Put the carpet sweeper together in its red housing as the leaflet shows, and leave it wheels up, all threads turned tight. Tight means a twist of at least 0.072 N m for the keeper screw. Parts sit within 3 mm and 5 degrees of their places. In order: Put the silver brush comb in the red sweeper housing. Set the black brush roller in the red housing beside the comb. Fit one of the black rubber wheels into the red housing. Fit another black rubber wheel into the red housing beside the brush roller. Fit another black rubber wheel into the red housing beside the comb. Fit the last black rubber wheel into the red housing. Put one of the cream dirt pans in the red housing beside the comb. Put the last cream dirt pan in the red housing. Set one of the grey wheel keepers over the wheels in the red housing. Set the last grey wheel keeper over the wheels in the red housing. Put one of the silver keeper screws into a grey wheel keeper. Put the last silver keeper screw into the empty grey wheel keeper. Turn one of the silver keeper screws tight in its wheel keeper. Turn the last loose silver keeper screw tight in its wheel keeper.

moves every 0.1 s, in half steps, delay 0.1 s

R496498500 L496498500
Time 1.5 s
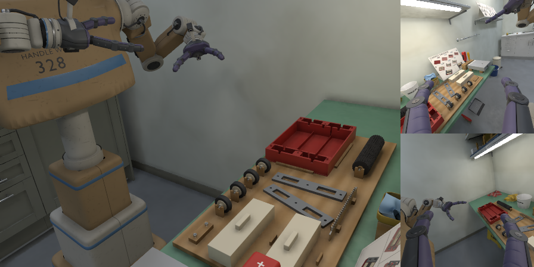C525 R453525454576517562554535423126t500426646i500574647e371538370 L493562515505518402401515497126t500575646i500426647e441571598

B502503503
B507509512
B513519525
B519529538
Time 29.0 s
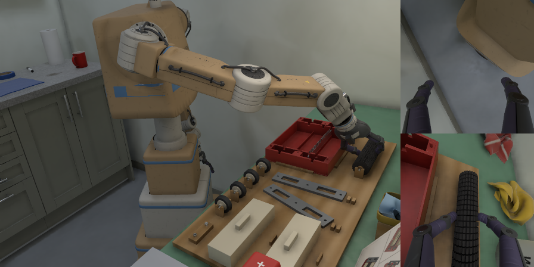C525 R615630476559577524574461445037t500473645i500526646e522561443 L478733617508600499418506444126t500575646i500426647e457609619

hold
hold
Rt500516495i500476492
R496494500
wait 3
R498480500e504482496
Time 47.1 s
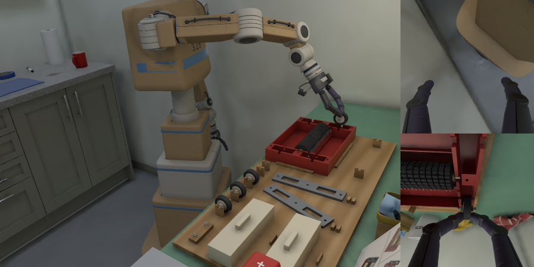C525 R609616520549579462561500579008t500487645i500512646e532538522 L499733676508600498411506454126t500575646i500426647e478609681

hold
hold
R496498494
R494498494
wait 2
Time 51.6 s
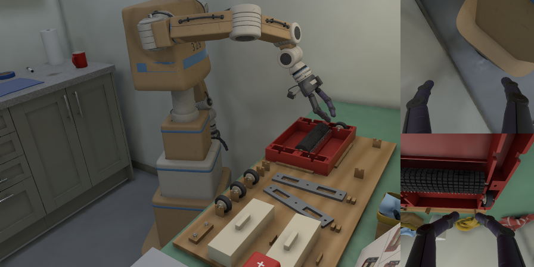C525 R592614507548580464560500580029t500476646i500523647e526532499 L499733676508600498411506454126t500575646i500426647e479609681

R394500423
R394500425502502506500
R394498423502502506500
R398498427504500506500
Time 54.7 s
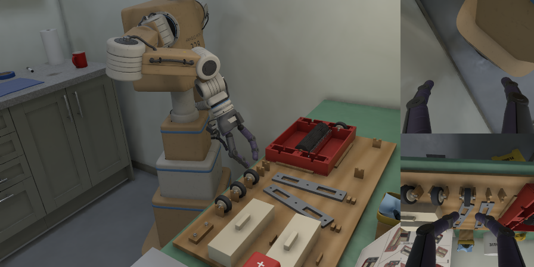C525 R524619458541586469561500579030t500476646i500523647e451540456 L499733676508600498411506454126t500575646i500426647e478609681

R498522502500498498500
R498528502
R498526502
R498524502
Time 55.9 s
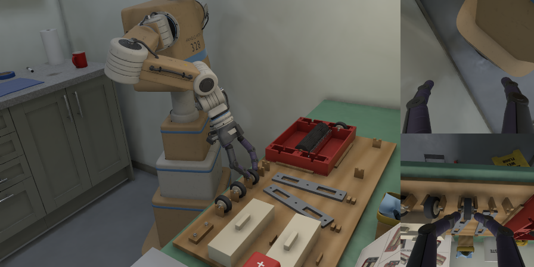C525 R524627458542586469560499580020t500482646i500518647e451541456 L499733676508600498411506454126t500575646i500426647e478609681

Rt500505500i500495500
Rt500506500i500495500
Rt500501500i500494500
Rt500509496i500487495
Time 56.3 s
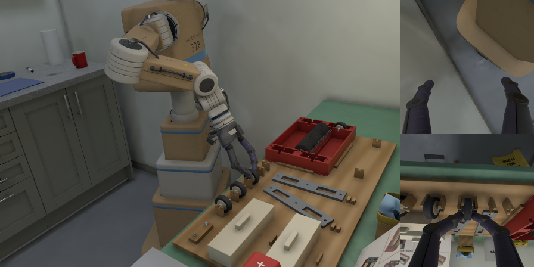C525 R524627458542586469560500580012t500486647i500515647e451541456 L499733676508600498411506454126t500575646i500426647e478609681

Rt500517491i500475487
Rt500520489i500472484
Rt500518491i500475486
Rt500519491i500474486
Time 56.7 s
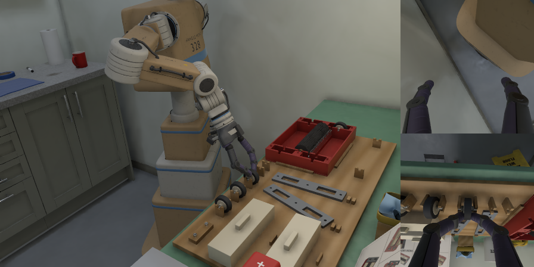C525 R524627458542586469560499580008t500488645i500513646e451541456 L499733676508600498411506454126t500575646i500426647e478609681

Rt500520491i500472485
Rt500520490i500471484
hold
R498492502t500519491i500472485
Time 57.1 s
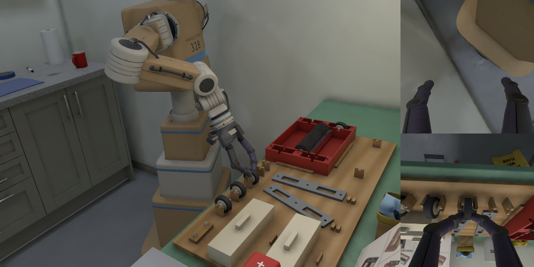C525 R524627458542586469560500580008t500488646i500513646e451541456 L499733676508600498411506454126t500575646i500426647e478609681

R500476504i500473486
R502458504
R506440510
R512434520
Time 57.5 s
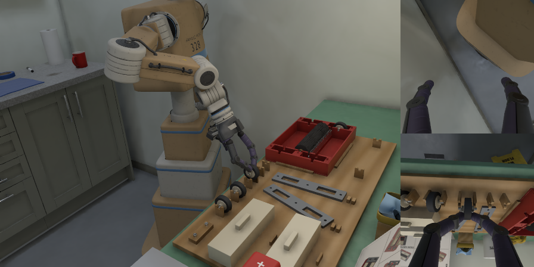C525 R525620458542585469560499580008t500488646i500513646e450541456 L499733676508600498411506454126t500575646i500426647e478609681

R532448542
R554468566t500518491i500474486
R570486584
R578494594t500518492
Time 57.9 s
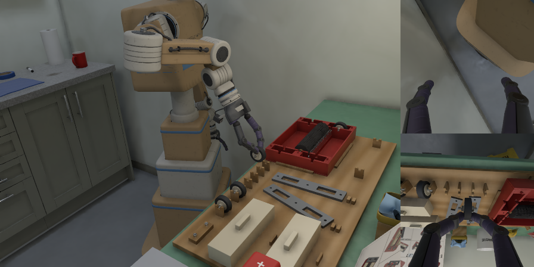C525 R536613472542585469560500580008t500488646i500513646e471534456 L499733676508600498411506454126t500575646i500426647e478609681

R578496598e670456559
R576496598500500498500e658448581
R578494598498500498500e642454595
R578496598e621466605
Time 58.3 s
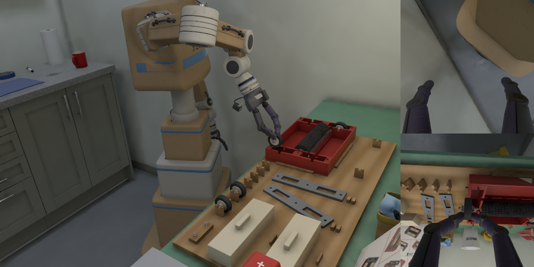C525 R550613489542585468560500580008t500488646i500513646e503525471 L499733676508600498411506454126t500575646i500426647e479609681

R578496598t500517492i500475487e601476609
R578494598500500498500e583486606
R576496596
R576496596i500476488
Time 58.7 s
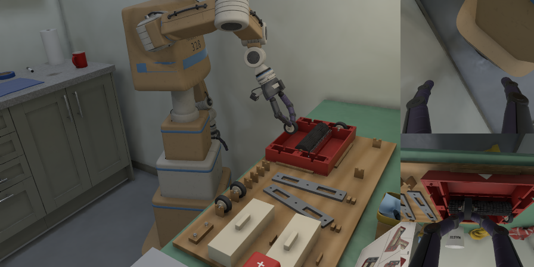C525 R569613512542585468561500579008t500488646i500513646e521522493 L499733676508600498411506454126t500575646i500426647e479609681

R578498598500500498500e549502610
R576498594t500516492e539498614
R570494586500498496500
R558496572
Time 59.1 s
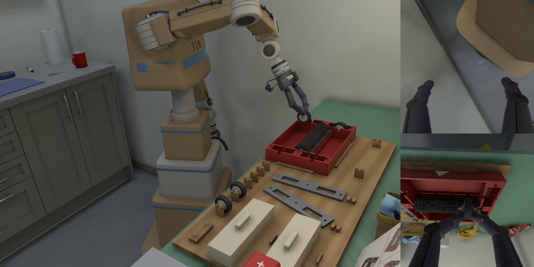C525 R582613528542584467561500579008t500488646i500513646e529523515 L499733676508600498411506454126t500575646i500426647e479609681

R538506548
R520516526
R508514508
R502502500500500498500
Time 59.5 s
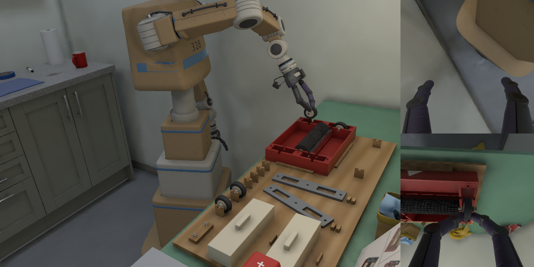C525 R588616536543584467561500580008t500488646i500513646e531527523 L499733676508600498411506454126t500575646i500426647e479609681

R498498498
hold
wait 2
R496498496
R496498494
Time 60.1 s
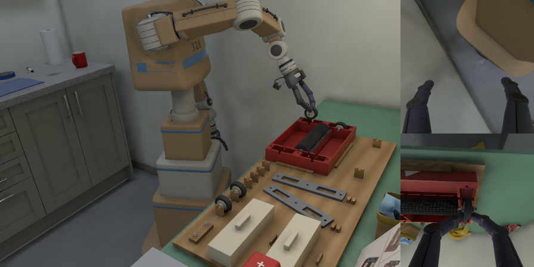C525 R588616536543584467561500580008t500488646i500513646e531528523 L499733676508600498411506454126t500575646i500426647e479609681

R496498494
hold
hold
hold
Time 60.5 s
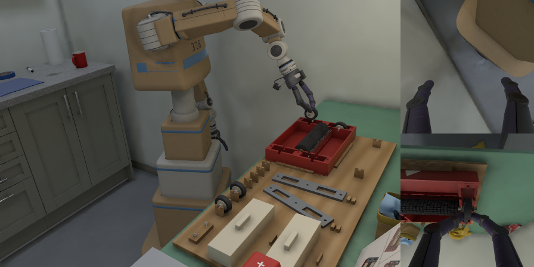C525 R588616535543584467561500580008t500488646i500513646e531528523 L499733676508600498411506454126t500575646i500426647e479609681

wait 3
R496502498
R494506496
R494506496
hold
hold
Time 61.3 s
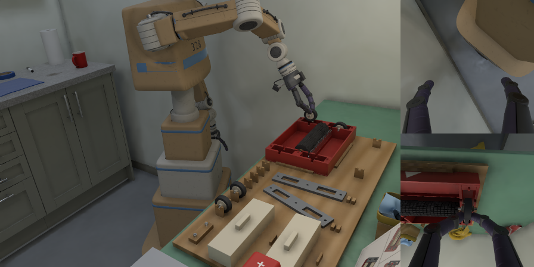C525 R588617535543584467561500580008t500488646i500513646e531528522 L499733676508600498411506454126t500575646i500426647e479609681

hold
R498506498
R498516498
R498524498
R498524500
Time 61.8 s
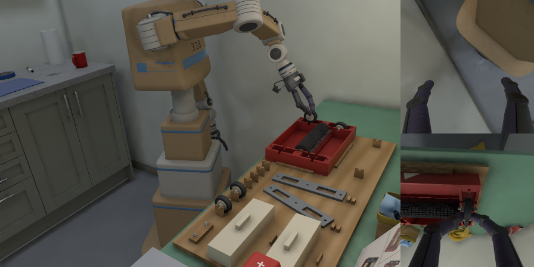C525 R588620535543584467561500580008t500488646i500513646e532531523 L499733676508600498411506454126t500575646i500426647e479609681

R498522500
R496518498
R496510498
hold
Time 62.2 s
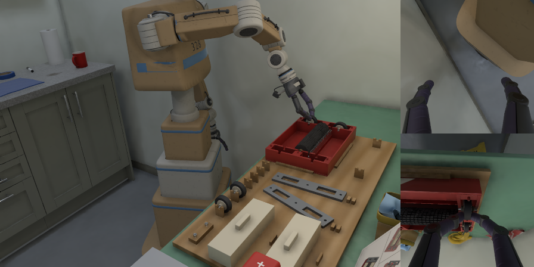C525 R588624535544584467561500580008t500488646i500513646e532534523 L499733676508600498411506454126t500575646i500426647e479609681

hold
hold
R498498498
hold
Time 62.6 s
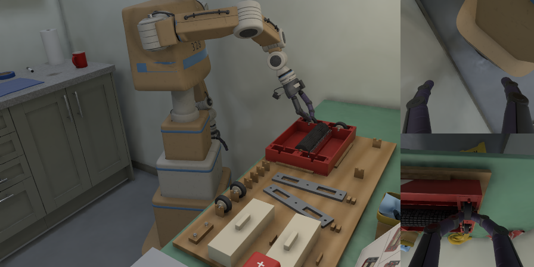C525 R588625535544584467561500580008t500488646i500513646e532534523 L499733676508600498411506454126t500575646i500426647e479609681

R498498500
hold
hold
hold
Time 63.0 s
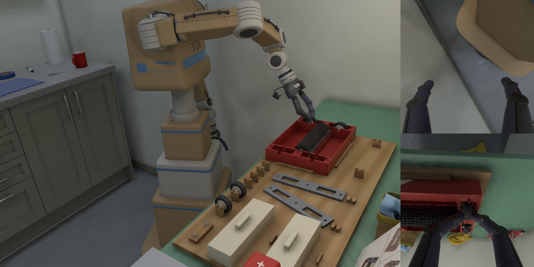C525 R588625535543584467561500580008t500488646i500513646e532534523 L499733676508600498411506454126t500575646i500426647e479609681

Rt500517492i500475487
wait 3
Rt500509497i500487495
Rt500500499i500499500
Rt500498500i500502500
Rt500496500i500504500
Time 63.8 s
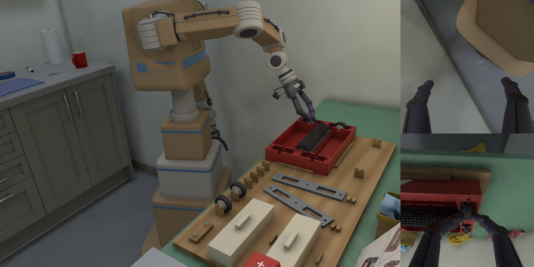C525 R588625535543584467561500580012t500486646i500514647e532534523 L499733676508600498411506454126t500575646i500426647e479609681

Rt500494500i500506499
Rt500494500
hold
hold
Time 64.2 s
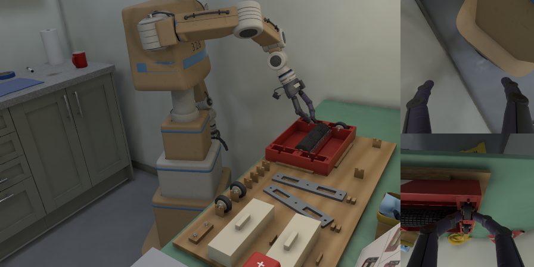C525 R588625535543584467561500580022t500480646i500519646e532534523 L499733676508600498411506454126t500575646i500426647e479609681

hold
hold
R498478500
R494458496t500497500i500503500
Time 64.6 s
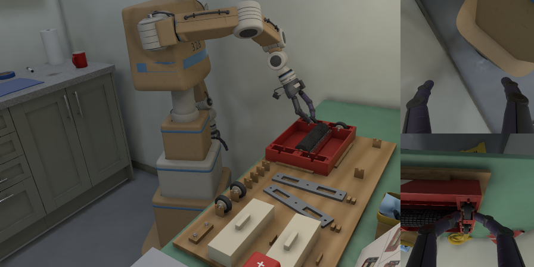C525 R588622535544584467561500580025t500479646i500520646e532533523 L499733676508600498411506454126t500575646i500426647e479609681

R484446482e492454476
R468450464
R448466438
R430486418500500502500
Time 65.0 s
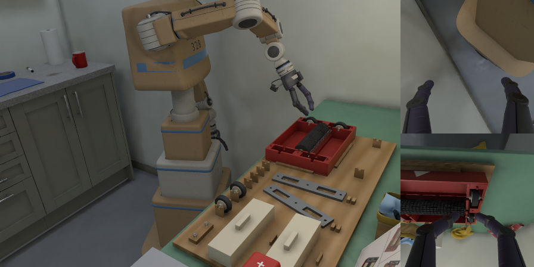C525 R582614528544584467560499580030t500476646i500523646e529524514 L499733676508600498411506454126t500575646i500426647e479609681

R422496406
R418498402e458482404
R418500402e450484406
R418498404e440488404
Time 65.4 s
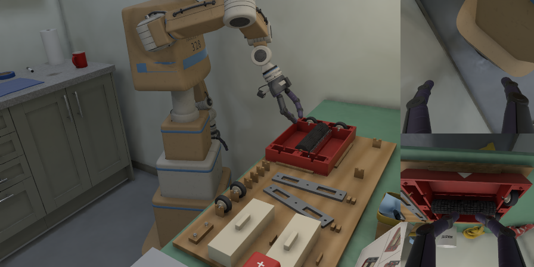C525 R566614508544584468560499580030t500476646i500523646e521521494 L499733676508600498411506454126t500575646i500426647e479609681

R418498406502502502500e428494402
R418498404
R418500404500500504500e397522395
R418500406e379536399
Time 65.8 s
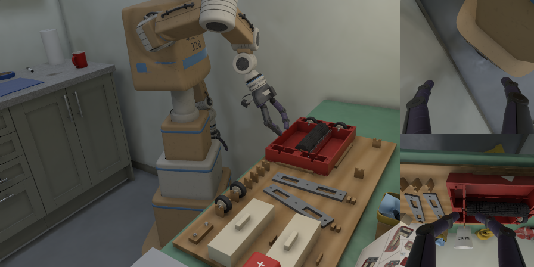C525 R550614489543585468560499580030t500476646i500523646e504521473 L499733676508600498411506454126t500575646i500426647e479609681

R418498404e352550405
R418498402e332556421
R420498404500502500500e326560445
R418498404
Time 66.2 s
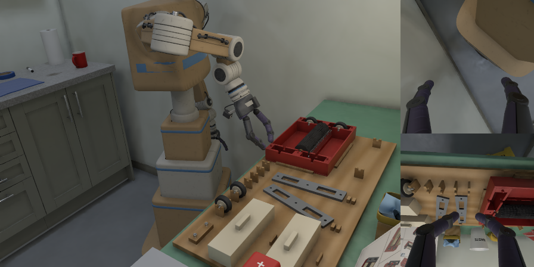C525 R534614469542585469560499580030t500476646i500523646e470532456 L499733676508600498411506454126t500575646i500426647e479609681

R418498406
R420498408500500502500
R428498418
R438502428
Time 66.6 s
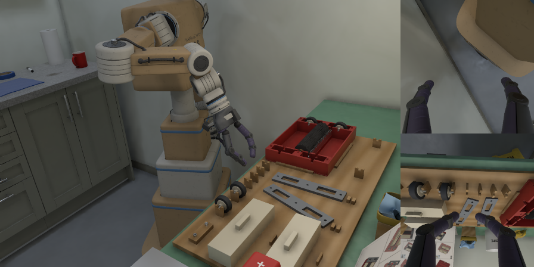C525 R517615448541586470560499580030t500476646i500523646e439544458 L499733676508600498411506454126t500575646i500426647e479609681

R460514454
R478522476
R492516494
R498504500
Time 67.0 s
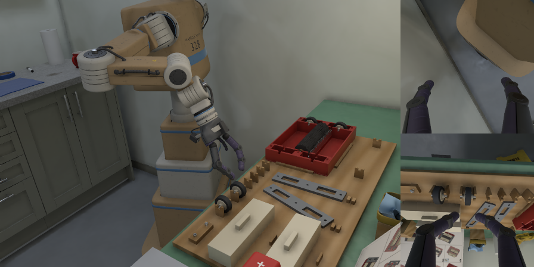C525 R513618443541586469560500580030t500476646i500523646e431547461 L499733676508600498411506454126t500575646i500426647e479609681

hold
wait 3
R502496506
hold
hold
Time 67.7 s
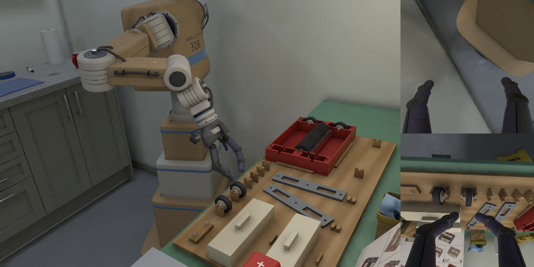C525 R513618443541586469561500580030t500476646i500523646e431547461 L499733676508600498411506454126t500575646i500426647e479609681

hold
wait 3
R500510502e498506500
R500524504e500508500
R500528502e502500498
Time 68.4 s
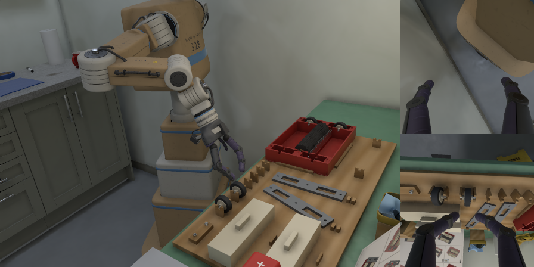C525 R513620443541586469560500580030t500476646i500523646e432547461 L499733676508600498411506454126t500575646i500426647e479609681

R498526502
R498524502
R498520502
hold
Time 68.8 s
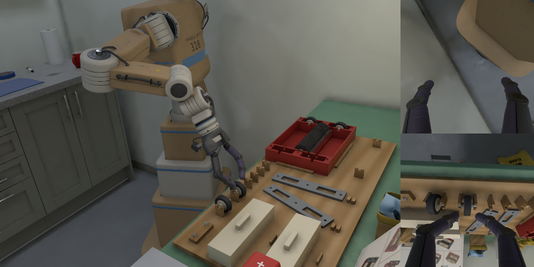C525 R513627443541586469561500580030t500476646i500523646e433547461 L499733676508600498411506454126t500575646i500426647e479609681

hold
R500496504
Rt500505500i500496500
R500498502
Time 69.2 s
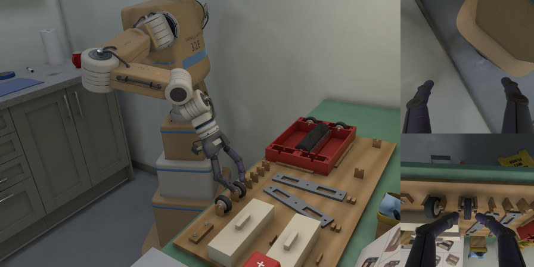C525 R513627444541586469561500580030t500476646i500523646e433547461 L499733676508600498411506454126t500575646i500426647e479609681

Rt500505500
Rt500505500i500496500
Rt500505500i500496500
Rt500505500i500496500
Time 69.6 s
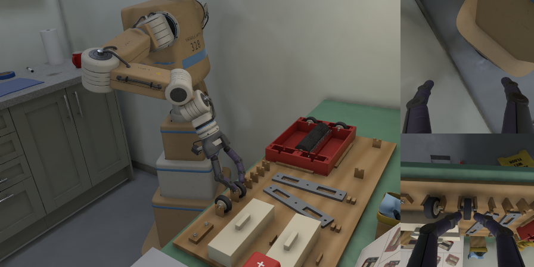C525 R513627443541586469560500580017t500484646i500518646e433547461 L499733676508600498411506454126t500575646i500426647e479609681

Rt500505500i500496500
Rt500504500i500496500
Rt500500499i500496501
Rt500506497i500493497
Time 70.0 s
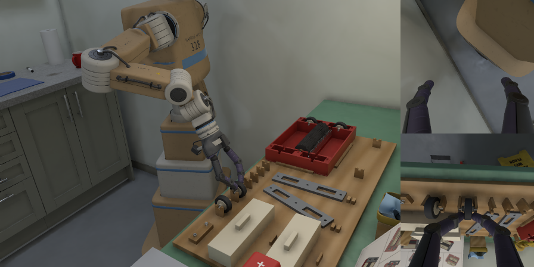C525 R513627443541586469560500580012t500486646i500515647e433547461 L499733676508600498411506454126t500575646i500426647e479609681

Rt500515493i500481491
Rt500522489i500471483
Rt500522489i500470483
Rt500522489i500470483
hold
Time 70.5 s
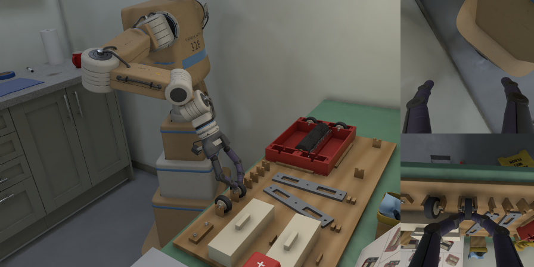C525 R513627443541586469561500580008t500489645i500513646e433547461 L499733676508600498411506454126t500575646i500426647e479609681

hold
R500478504t500515493i500478489
R500460504t500509496i500486494
R504444506t500510496i500485494
R512438508t500513495i500481492
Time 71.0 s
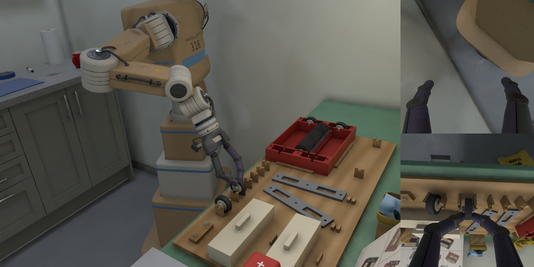C525 R513621444541586469560500580009t500489646i500514646e432546461 L499733676508600498411506454126t500575646i500426647e479609681

R536448518498500498500t500515493i500477489
R560462530496500498500t500517492i500474487
R584480540496502498500t500518491i500474486
R596492546496500496500t500515493i500477489
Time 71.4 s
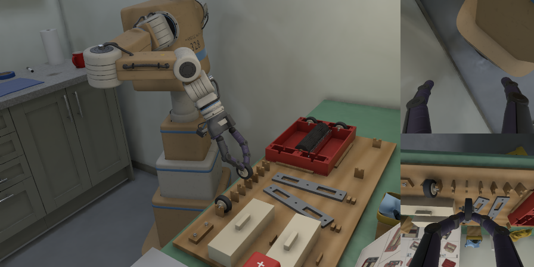C525 R522613448542585468560500580008t500489646i500514646e445541457 L499733676508600498411506454126t500575646i500426647e479609681

R602496551496500496500t500508496i500487494
R600496553496500494500t500510495i500484493
R600496553496500494500t500513494i500481491
R600496553496500494500t500516493i500477489e624478527
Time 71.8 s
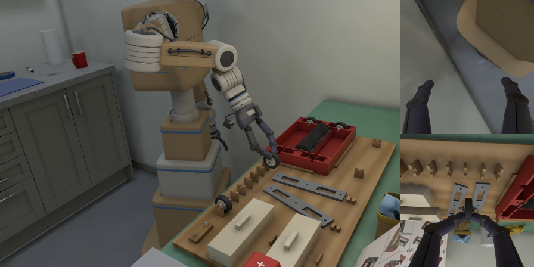C525 R543613458545582465561500579009t500489646i500514646e472535456 L499733676508600498411506454126t500575646i500426647e479609681

R600496551t500518491i500473486e618480537
R594496550498500494500t500520490i500471484e606488541
R584496546496500494500t500521489i500469483e588492544
R570498538i500470483
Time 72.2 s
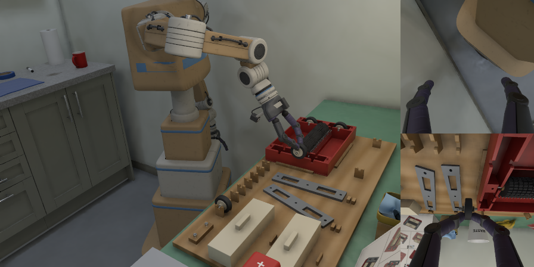C525 R563613468547580464561500579008t500489645i500514646e494532464 L499733676508600498411506454126t500575646i500426647e479609681

R548506526498498498500t500520490
R526514514
R506512504500500498500
Rt500514493i500478489
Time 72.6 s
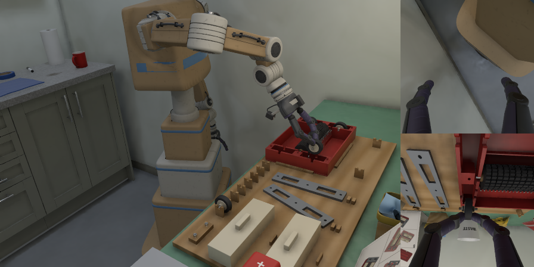C525 R572616472548579463561500579008t500489645i500514646e501533469 L499733676508600498411506454126t500575646i500426647e479609681

Rt500508497i500486494
hold
hold
hold
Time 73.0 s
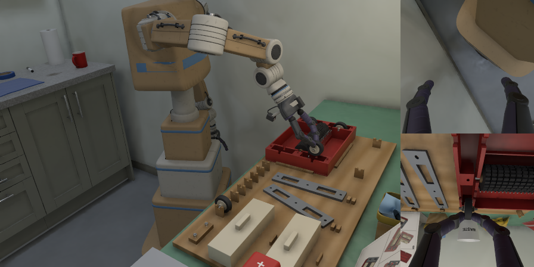C525 R572616472549579463561500579009t500488646i500514646e501533469 L499733676508600498411506454126t500575646i500426647e479609681

hold
R496496500
hold
hold
hold
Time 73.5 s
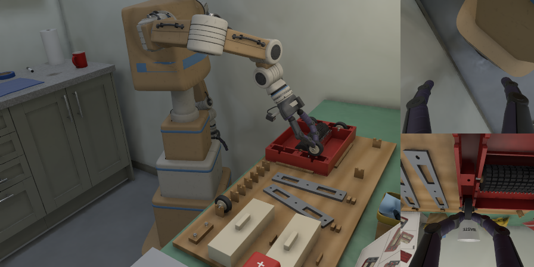C525 R572616472549579463561500579009t500488646i500514646e501533468 L499733676508600498411506454126t500575646i500426647e479609681

hold
hold
Ri500487494
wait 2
R498502500
R498506500
R496506500
hold
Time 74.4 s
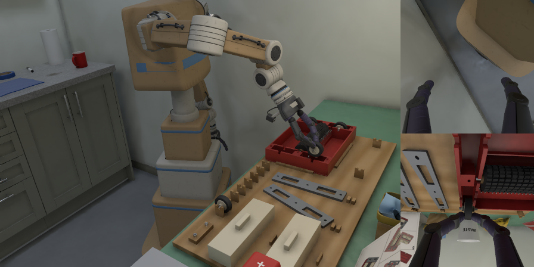C525 R572617472549579463561500579009t500488646i500514646e501534468 L499733676508600498411506454126t500575646i500426647e479609681

R498498500
hold
hold
R498506502
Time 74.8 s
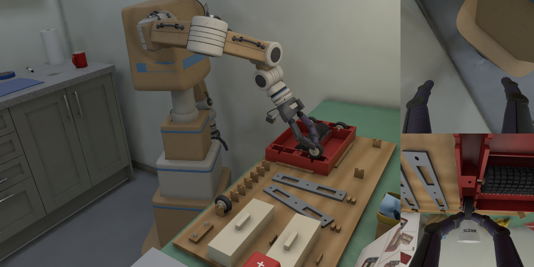C525 R572617472549579463561500579009t500488646i500514646e501534468 L499733676508600498411506454126t500575646i500426647e479609681

R498516502
R498522502
R498522502
R498520502
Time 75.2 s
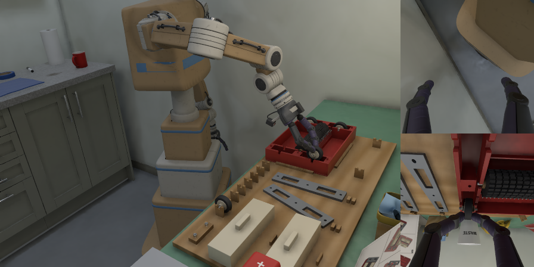C525 R572621472549579463561500579009t500488646i500514646e501537469 L499733676508600498411506454126t500575646i500426647e479609681

R498518502
R498510502
hold
hold
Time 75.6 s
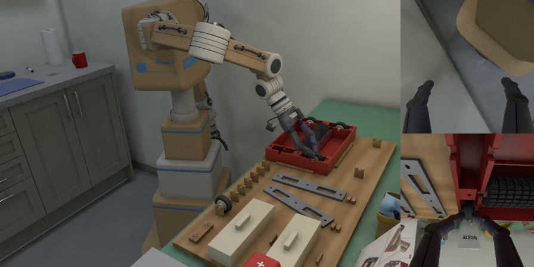C525 R572625472549579463561500579009t500488646i500514646e502538469 L499733676508600498411506454126t500575646i500426647e479609681

Rt500507497i500489496
Rt500502499i500496499
Rt500499500i500501500
Rt500497500i500503500
Rt500495500i500505500
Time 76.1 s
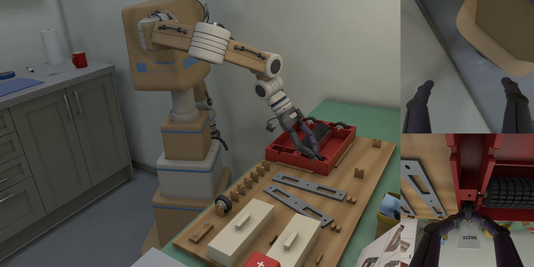C525 R572625472549579463561500579013t500487646i500516646e502538469 L499733676508600498411506454126t500575646i500426647e479609681

Rt500492500i500507500
Rt500494500i500504500
Ri500501500
hold
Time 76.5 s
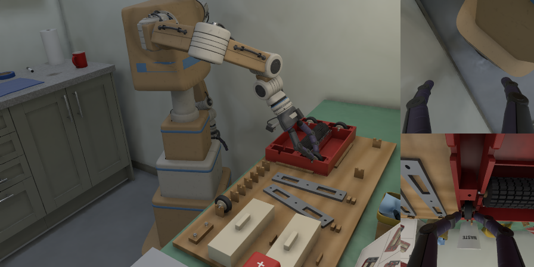C525 R572625472549579463561500579025t500480646i500521646e502538469 L499733676508600498411506454126t500575646i500426647e479609681

hold
R498476502
R496456500t500497500i500503501
R480446490
